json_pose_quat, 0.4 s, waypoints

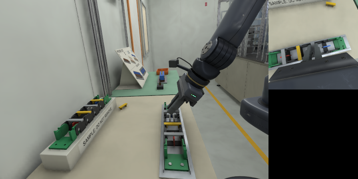R 479 -29 945, 50 -34 -80, -29 -93 21, 12. Base. Camera 641 441 1179, -8 -95 -30, -99 12 -11
{"arm": {"position": [0.479, -0.029, 0.945], "rotation": [0.146, 0.942, -0.113, 0.282], "gripper": 0.012}, "base": [0.000, 0.000, 0.000]}

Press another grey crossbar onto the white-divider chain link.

{"arm": {"position": [0.479, -0.029, 0.938], "gripper": 0.000}}
